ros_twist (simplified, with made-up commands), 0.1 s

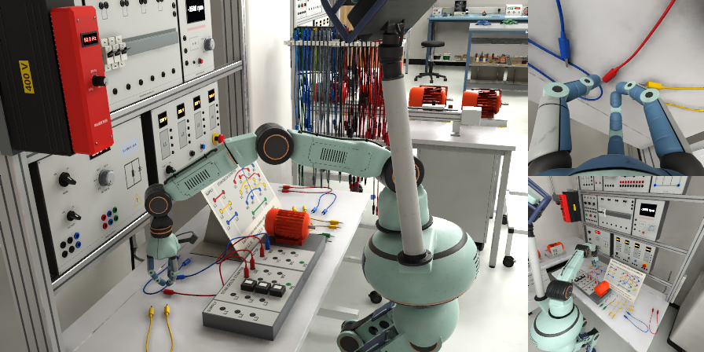R 557 341 57, 0 0 -100, -19 98 0, 19, tips 0 -34 147, 7 4 147, -9 5 147. Base. Camera -187 1486 881, 33 -87 -36, -94 -34 -3

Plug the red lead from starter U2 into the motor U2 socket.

twist: {linear: {x: -0.017, y: 0.006, z: -0.055}, angular: {x: 0.01, y: -0.01, z: -0.35}}
gripper: {position: 0.018}
thumb: {thumb_x: 0.000, thumb_y: 0.000, thumb_z: 0.000}
index: {index_x: 0.000, index_y: 0.000, index_z: 0.000}
middle: {middle_x: 0.000, middle_y: 0.000, middle_z: 0.000}
cmd_vel: {linear: {x: 0.000, y: 0.000}, angular: {z: 0.00}}
